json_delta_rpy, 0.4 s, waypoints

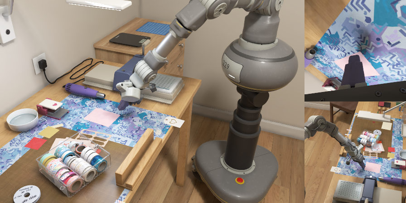R 665 -21 44, 37 -35 -86, -18 88 -43, 0. Camera 939 1021 757, -31 -78 -54, -93 37 0

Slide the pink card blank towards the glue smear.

{"arm": {"position": {"x": 75.9, "y": -33.5, "z": -1.3}, "rotation": {"roll": -7.6, "pitch": 7.3, "yaw": 26.4}}}
